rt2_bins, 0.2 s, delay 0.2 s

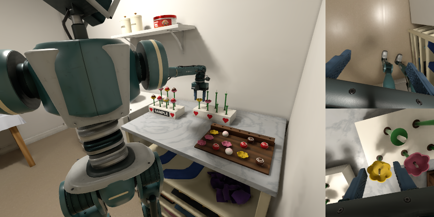R 356 -651 135, 0 0 -100, -89 -46 -1, 53. L 473 317 269, 0 0 -100, 0 -100 0, 110. Base. Camera -513 -33 508, 87 -32 -38, -38 -92 -8

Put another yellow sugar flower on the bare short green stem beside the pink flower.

0 127 129 141 128 128 128 125 128 128 128 128 128 128 0 128 128 128
